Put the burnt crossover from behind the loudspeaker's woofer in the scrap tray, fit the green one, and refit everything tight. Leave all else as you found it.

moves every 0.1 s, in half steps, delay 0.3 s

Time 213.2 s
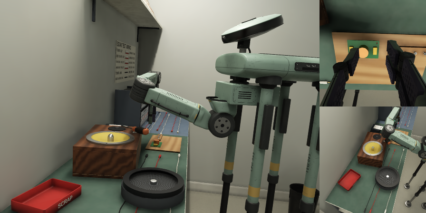C508 R488575625499600501506500600044e482526536

R444464371498496499500
R444472371498496499500e529512394
R445484373498496499500
R444494371498496499500e547498401
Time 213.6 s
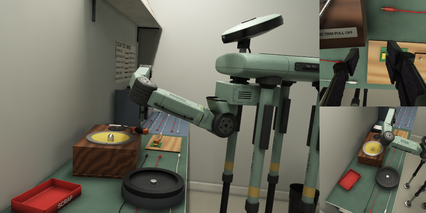C508 R478568603499600501504499600044e485525517

R446500371e557488406
R444502369498496499500
R444506369498496499500
R445508373498496499500e558494433
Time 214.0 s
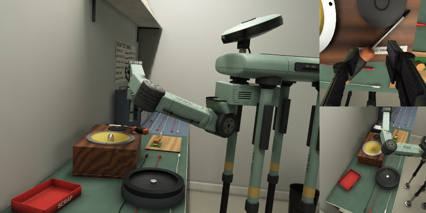C508 R466565573499600500501500600044e495526491

R449510383e554490444
R459506400498496501500
R468506425
R482504460
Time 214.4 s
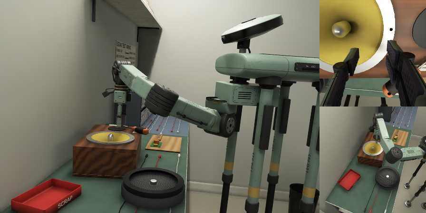C508 R455566548500600500499500600044e507526477

hold
hold
hold
R498522501
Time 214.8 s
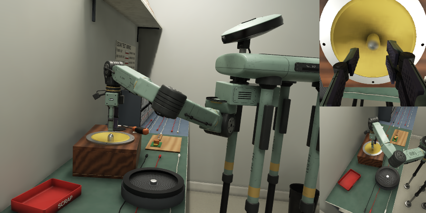C508 R451567537500600500498500600044e510528473

R497542503
R497554503
R498548501
R500542500
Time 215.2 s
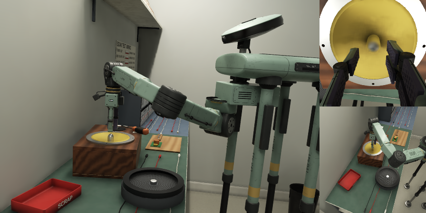C508 R451571538500600499498501600044e510529472

R500532500
R500516500
hold
hold
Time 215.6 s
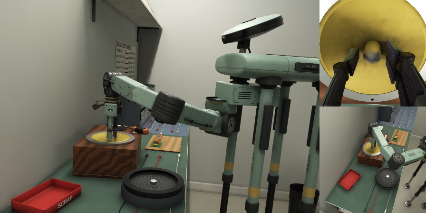C508 R450580538500600499498501600044e509533471

R500500500500500500473
hold
hold
hold
hold
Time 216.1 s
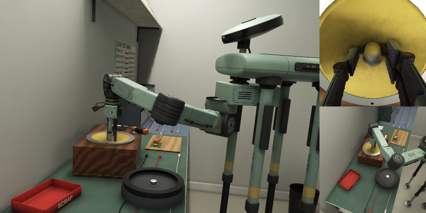C508 R450580538499600499498501600042e509534471

R499500502
hold
hold
hold
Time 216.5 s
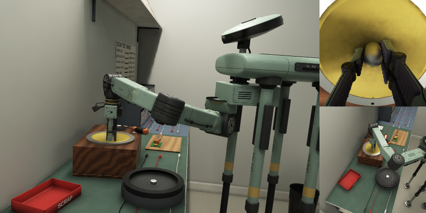C508 R450580538499600499498501600027e509533471

hold
hold
hold
R499482502
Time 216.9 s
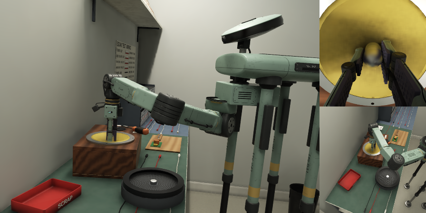C508 R450580538499600499498501600027e509533471

R499464502
R499446502
R500434500
R502432501
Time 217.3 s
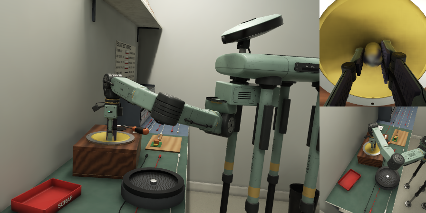C508 R450578538500600499498501600027e509532472

R502432494
R504430468
R505430435
R509458399
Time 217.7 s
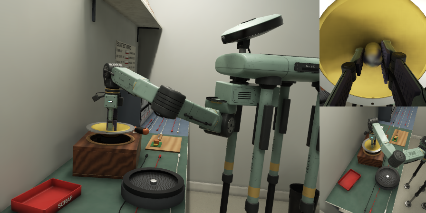C508 R450566538500600499498501600027e510526473

R511488375e574494448
R513508361e581500445
R513508361
R512508364
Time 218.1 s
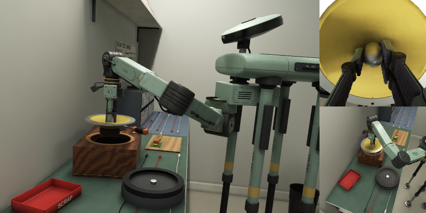C508 R452558519499600499498500600027e520524466

R512512364e567500468
R513518361e565496474
R514520365e554508477
R512532371500500500500e541526478
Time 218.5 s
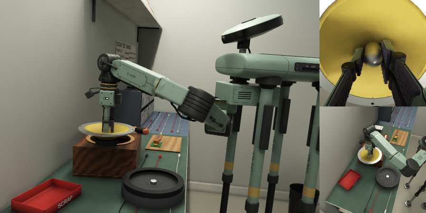C508 R454562491500600499498500600027e535526457

R510544370e535532478
R509550374e526534482
R510550378e523534485
R510556380e518536488
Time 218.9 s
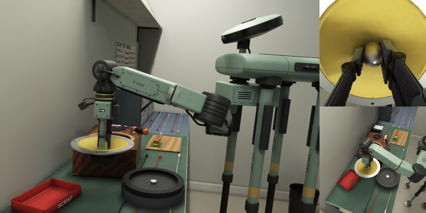C508 R457570463500600500498500600027e544531453

R509562389e511534491
R507568421e508538492
R504572455e504538493
R499556487e503530495
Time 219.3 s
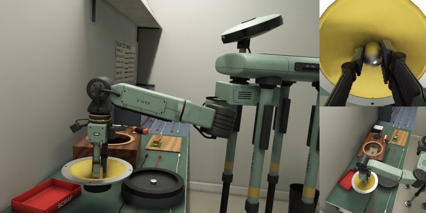C508 R459583439500600500498500600027e548538450

R498536499e499516498
R499522504e502512499
R499518504e498508499
R499508502e498502499
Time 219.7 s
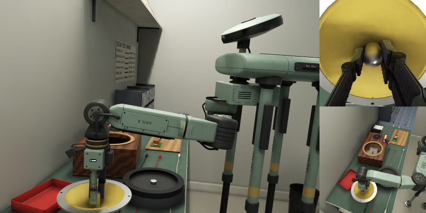C508 R460596433500600499498501600026e549545449

hold
hold
hold
R500500500500500500517
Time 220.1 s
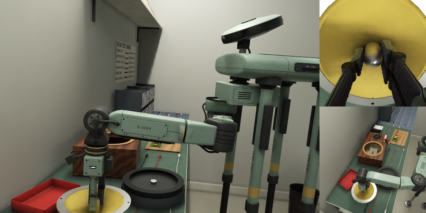C508 R460599433500600499498501600027e549547448

hold
hold
hold
hold
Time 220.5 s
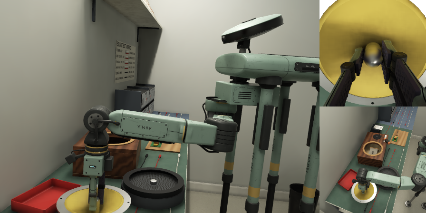C508 R460599433499600499498501600035e549547448

R501500502
hold
hold
hold
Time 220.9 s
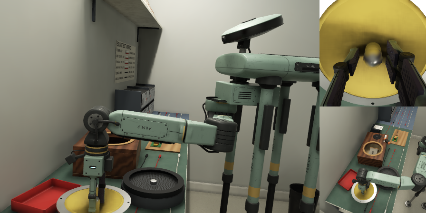C508 R460599433499600499498501600044e549547448

R501474498
R500446500
R499414502
R498406514500506500484
R494418554500524500500
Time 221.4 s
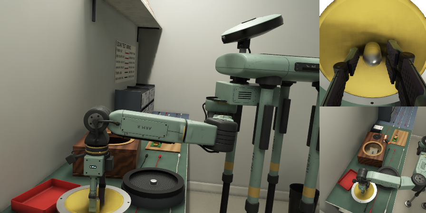C508 R460596433500600499498501600044e549544449

R490446599500542500500
R488468627500554500500e495460511
R491480634501558498500e486462513
R492486639501560498500
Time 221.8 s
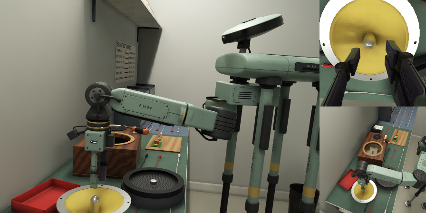C508 R460580437499600499505501600038e548537450

R488488644502560501500
R487488641502560501500
R487488641502560499500
R487490641501562498500
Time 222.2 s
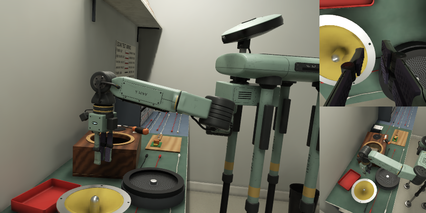C508 R457575464499600499543501590028e545531452

R489494642500562500500
R489498640502560501500
R489500640502560501500
R488500636502558499500
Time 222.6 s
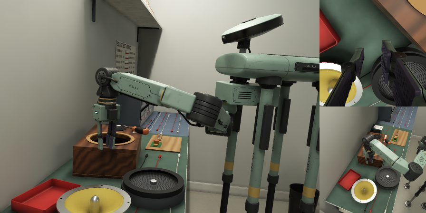C508 R454573493500600499577501564028e535529456

R488502629502556501500
R491508603502544501500
R495514573500530500500
R498512539500516500500
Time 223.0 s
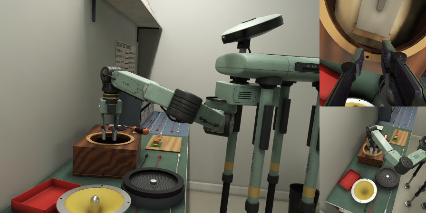C508 R452572525500600500598500521028e516529467

R499506512502506501500
hold
hold
R500530500
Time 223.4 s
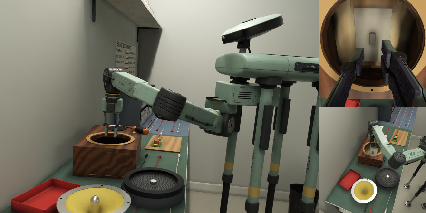C508 R451574538499600500600501502028e510530472

R499560502
R499578502
R500576500
R500560500
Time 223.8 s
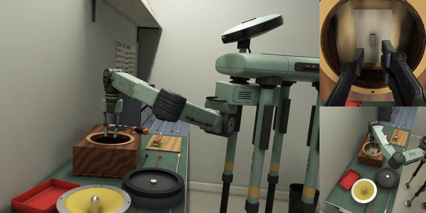C508 R451578538499600500600501502028e510533471

R500540500
R500520500
hold
hold
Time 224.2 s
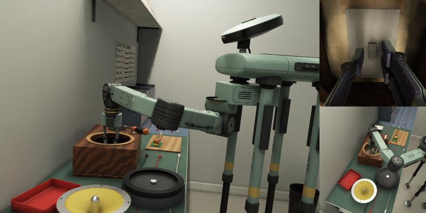C508 R450592538499600501600501502028e509539469

R500500500500500500479
hold
hold
hold
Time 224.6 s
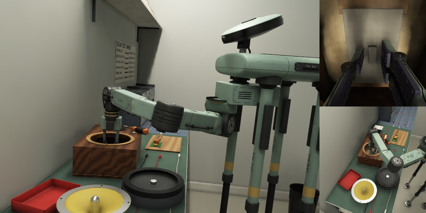C508 R450594538499600501600501502028e509539469

hold
hold
hold
hold
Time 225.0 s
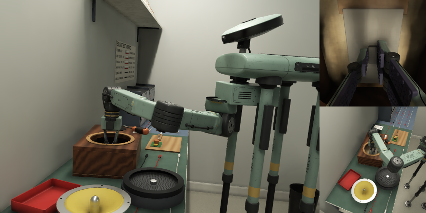C508 R450594538499600501600501502013e509539469

hold
hold
hold
hold
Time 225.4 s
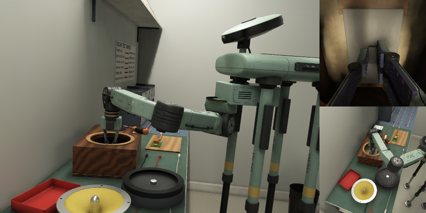C508 R450594538499600501600501502013e509539469

R500474500
R500448500
R500432500
R500432500
R500428500
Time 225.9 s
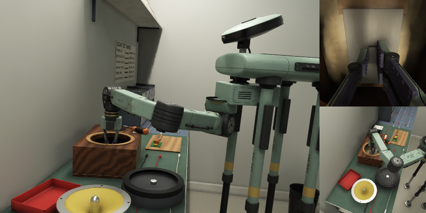C508 R450591538499600501600501502013e510537470

R498422506
R486420527
R470426556
R453452591
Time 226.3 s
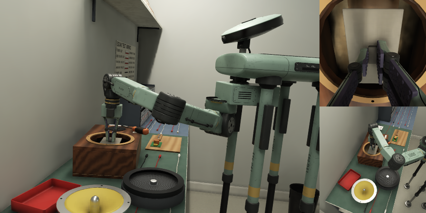C508 R450576538499600501600501502013e510530472

R443484611
R437500620
R436502623
R439504618
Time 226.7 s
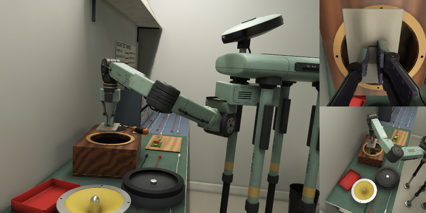C508 R445564548500600501600500502013e503524482

R441510610
R458534578
R479556540
R493558511
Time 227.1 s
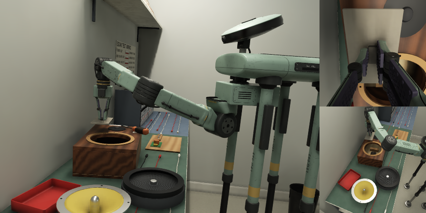C508 R431564576500600500600500502013e487524512

R498542499
R499522498
hold
hold
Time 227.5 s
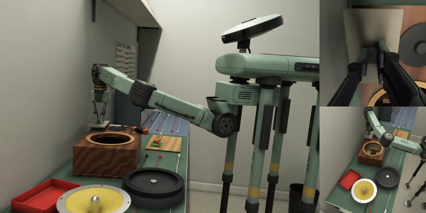C508 R426573584499600501600501502013e484528515

hold
R500500500500500500533
hold
hold
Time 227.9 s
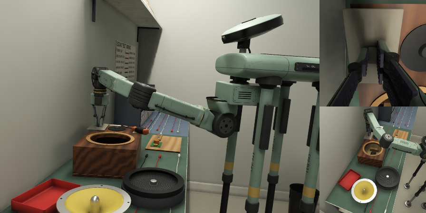C508 R426575583499600501600501502013e484529515

hold
hold
hold
hold
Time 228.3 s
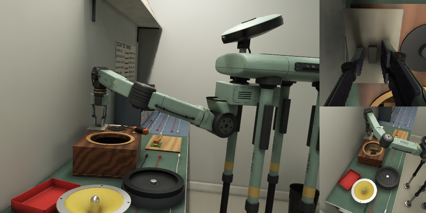C508 R426575583499600501600501502036e484529515

hold
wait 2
R502470501
R503442495
R519432468
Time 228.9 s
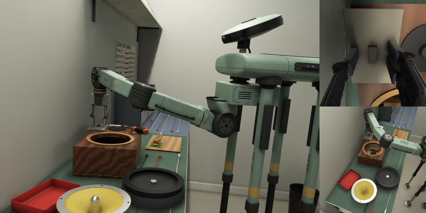C508 R426575583499600501600501502046e484529515

R535446431
R550474398
R559498383
R564512378
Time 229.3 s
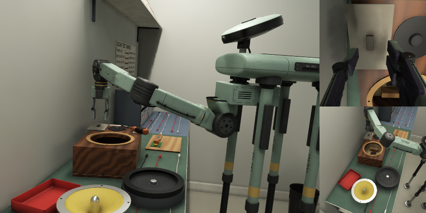C508 R430563577499600501600501502046e488523510

R567516373
R563526380
R556538393e566534408
R535552433
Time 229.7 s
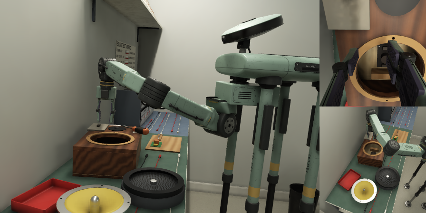C508 R443564553498600501600502502046e500523485

R517558469
R504542493
hold
hold
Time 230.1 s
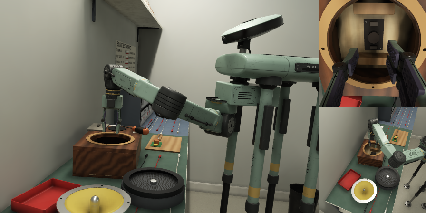C508 R451572538499600501600501502046e510528472

hold
R500528500
R499556498500502500500
R499576498
